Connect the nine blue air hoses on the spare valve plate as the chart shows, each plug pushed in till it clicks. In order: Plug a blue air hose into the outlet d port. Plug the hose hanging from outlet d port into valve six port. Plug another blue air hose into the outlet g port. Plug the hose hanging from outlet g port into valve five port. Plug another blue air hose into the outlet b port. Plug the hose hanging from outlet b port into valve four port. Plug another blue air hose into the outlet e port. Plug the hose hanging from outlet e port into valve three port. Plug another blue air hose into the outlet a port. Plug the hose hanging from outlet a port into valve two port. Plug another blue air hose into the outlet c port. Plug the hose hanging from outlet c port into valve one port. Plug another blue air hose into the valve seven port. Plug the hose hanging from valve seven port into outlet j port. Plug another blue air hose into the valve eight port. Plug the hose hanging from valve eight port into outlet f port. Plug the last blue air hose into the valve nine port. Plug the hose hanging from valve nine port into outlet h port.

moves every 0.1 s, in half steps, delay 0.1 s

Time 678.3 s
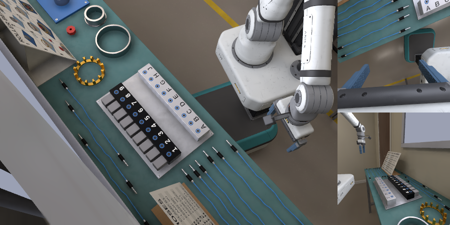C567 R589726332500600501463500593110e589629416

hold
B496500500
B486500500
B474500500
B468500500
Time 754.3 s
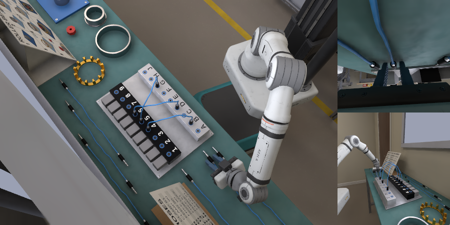C567 R546793328454564561420501440025e588697364

hold
hold
hold
R500502502
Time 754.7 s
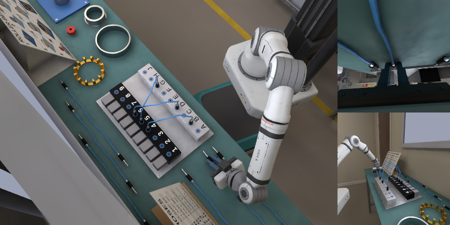C567 R546793328454564561420500439013e588697364

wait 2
R506484499
R510464498496502499500
R518438506477506498500
R524424523457510494500
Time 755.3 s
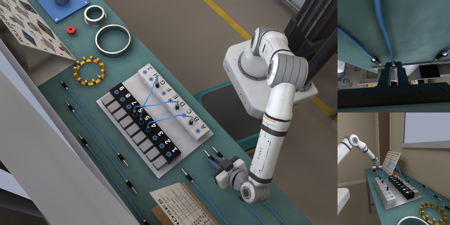C567 R547788327455566560420499440013e589695365

R529410542438520493500
R527406557429528489500
R511414576429536487500
R488430594435544485500
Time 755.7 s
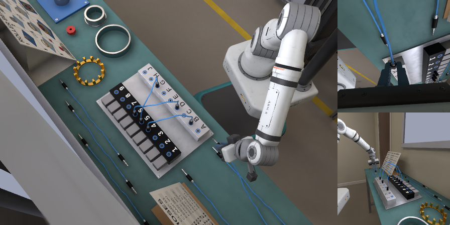C567 R553768339468591527410479462013e593670402

R462456604443550487500
R443478609451552492500
R431492610456554499500
R426498609458556504500
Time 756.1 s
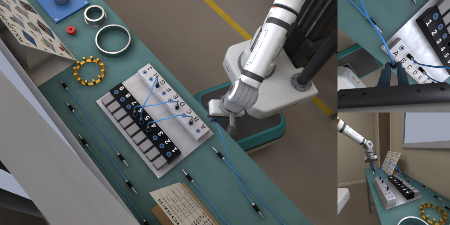C567 R544763358479598502402479500013e597664426

R422500608453554510500
R420500600447548511500
R423498573449538511500
R424498544454528507500
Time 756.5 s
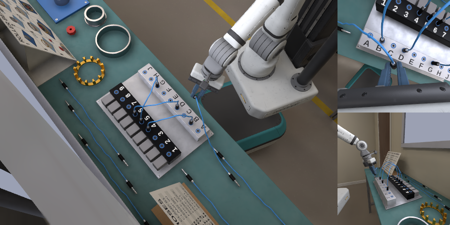C567 R529762379470593477411482543013e609663442

R428502524458520506500
R430506509462516505500
R435510498464514505500
R452522491474508502500
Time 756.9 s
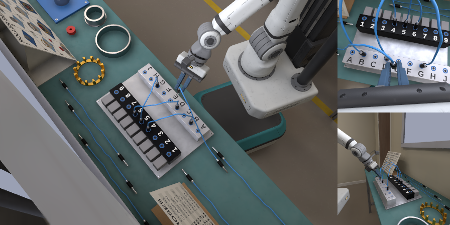C567 R515763384462582456419494559013e609663440

R474532496484504502500
R491526498492502502500
hold
hold
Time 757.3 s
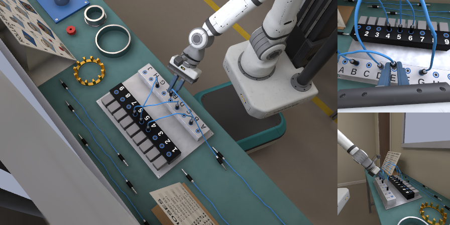C567 R510768383460576449421499562013e600663436

hold
hold
R500508498498500499500
R500514498497500497500
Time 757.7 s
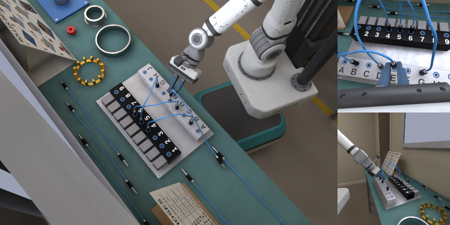C567 R510768383460576449421499562013e600663436

R500516498
R500512500
R500510500
R500512500
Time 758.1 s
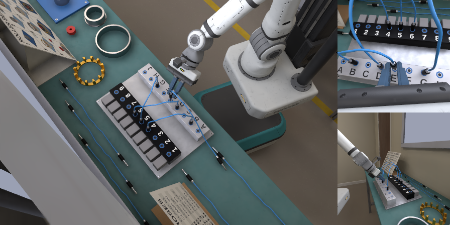C567 R510771382461576448421501562013e597663435

R500516500
R500516500
R502512500
hold
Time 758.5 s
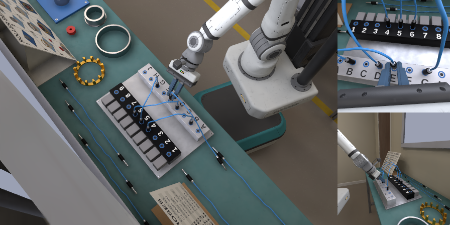C567 R510774382460576449421501562013e595663435

hold
R502510501
R500520502
R500528502
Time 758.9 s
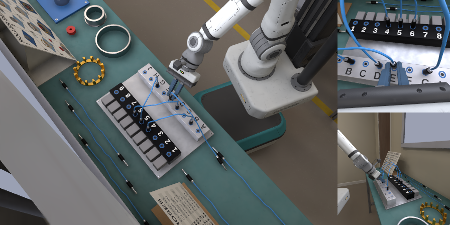C567 R510775383460576448421501562013e594663434

R500530502
R502530501
R500532502
R500526502
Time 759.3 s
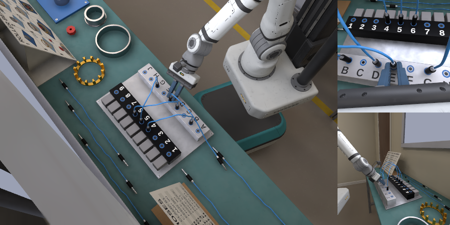C567 R510779383460575448421501562013e590664433

R500516502
R502508501
R502500501
R502498501
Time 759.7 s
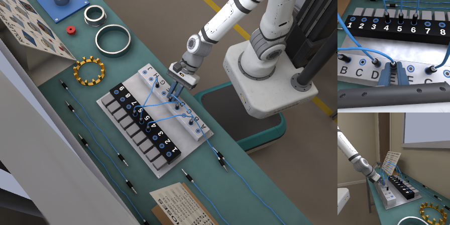C567 R510780383460575448421501562013e590664433

hold
hold
R500498502500500500514
R500498502500500500512
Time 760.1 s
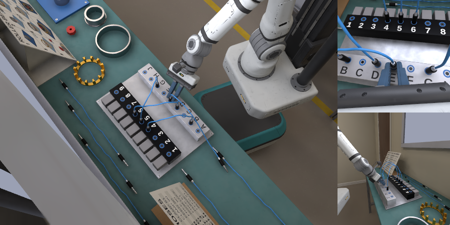C567 R510780383461576449421501562013e590664433

hold
hold
R500500500
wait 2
R509486510
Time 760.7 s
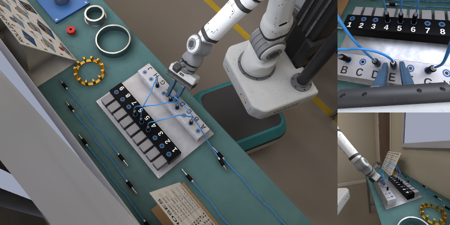C567 R510779383461576449421501562025e590664433

R515468519500500498500
R520440524496506493500
R517422520494512483500
R512408514491518473500
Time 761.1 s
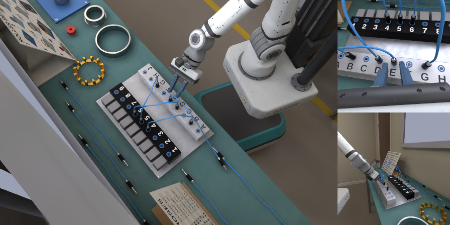C567 R512773386461576448422503563025e598663436

R506404509491522465500
R511400493489530457500
R520398474487536450500
R538408447488542443500
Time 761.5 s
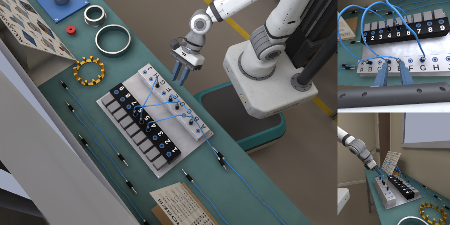C567 R514753387471580448436524573025e611663440

R556438418488548437500
R570468394491552432500
R578492384493554430500
R578512382496554427500
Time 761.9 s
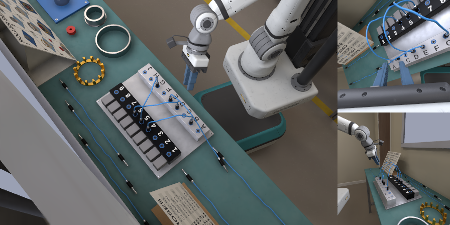C567 R525740372489585449479548585025e611663441

R575534386500554428500
R569560396505554429500
R558586411508552432500
R549606426509548436500
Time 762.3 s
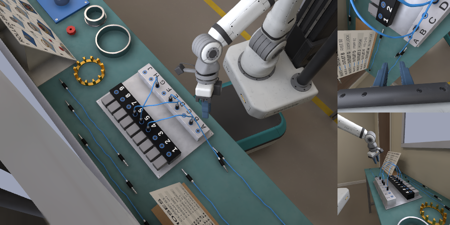C567 R539746350512586450537543582025e600663435

R542618436512544441500
R537616443512540448500
R533606451512532458500
R527590460509522471500
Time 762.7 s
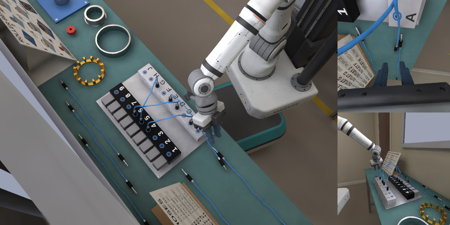C567 R549768336530581451573514567025e585666419

R522568472504512484500
R514544482500506494500
hold
R501506498
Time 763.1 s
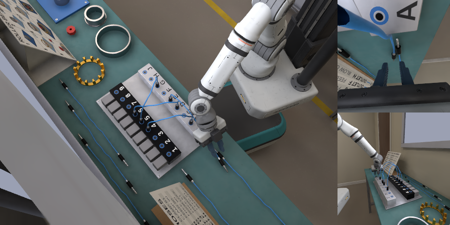C567 R553782330536579451581500559025e577671409

hold
hold
R494506510508494506492
R489514521516488515500
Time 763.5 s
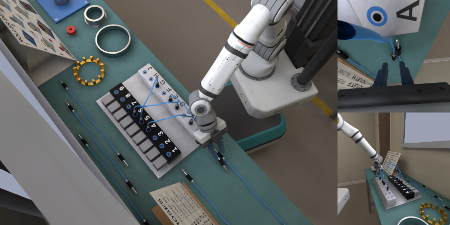C567 R553783330536579451581500559025e577671408

R485520531527480524500
R485524531532476529500
R489530521527482524500
R495538512516490515500
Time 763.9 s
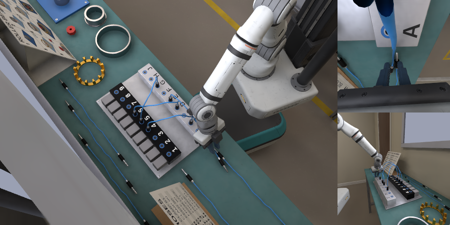C567 R550787336528592471571501570017e578671407

R501536506
R504526499502498501483
R504514499
hold
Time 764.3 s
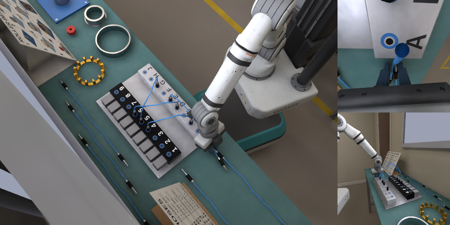C567 R550794336525594477569500572014e577673403

hold
hold
hold
R500502498500502500500
R503500495500512500500
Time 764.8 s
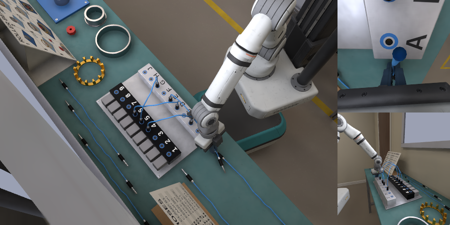C567 R550794337525594477569500572005e576673403

R504498493500522500500
R507498494500530500500
R504498493498530500500
R505498495498530500500
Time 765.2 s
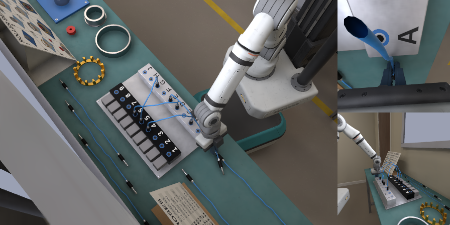C567 R551794335521594474578500563005e578672404

R505498495500530500500
R504500493500532500500
R504500493500528500515
R503500497500518500500
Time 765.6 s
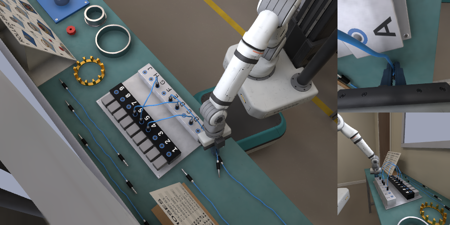C567 R552794334515594469590500544005e580671405

R502498500
hold
hold
hold
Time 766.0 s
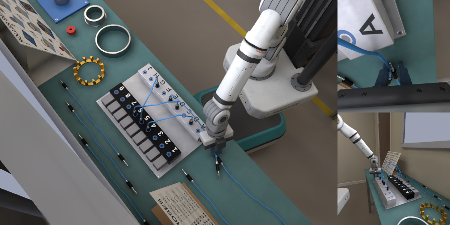C567 R552793334512594468593500536020e581671405

hold
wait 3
R498482507500500500505
R495460512498502499500
R494432510483514496500
